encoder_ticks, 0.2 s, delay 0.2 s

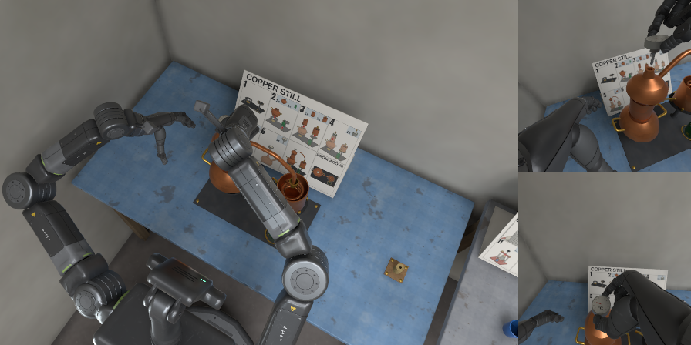R joints 144 1 -81 60 88 -77 90, 598 143 405, 12 57 -82, 98 -21 0, 20, tips 15 23 124, 15 71 125, 7 45 62, -10 42 56, -22 42 51. L joints 143 66 -93 100 -75 77 -131, 537 274 277, -4 -43 -90, -100 -4 6, 96, tips 15 22 117, 21 -116 118, 4 -116 119, -12 -117 116, -28 -114 96. Torso joints 106. Base. Camera 146 -206 1294, 38 21 -90, 49 -87 0
3688,2054,1125,2727,3046,1178,3069,20,15,23,124,15,71,125,7,45,62,-10,42,56,-22,42,51,3679,2802,992,3183,1194,2919,556,96,15,22,117,21,-116,118,4,-116,119,-12,-117,116,-28,-114,96,106,0,0,2048

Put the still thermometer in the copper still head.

3681,2067,1113,2772,3023,1191,3093,4,16,34,121,17,59,123,7,45,62,-11,43,55,-21,41,51,3679,2803,993,3185,1194,2918,557,96,16,23,117,21,-116,118,4,-116,120,-12,-116,116,-28,-114,96,106,0,0,2048
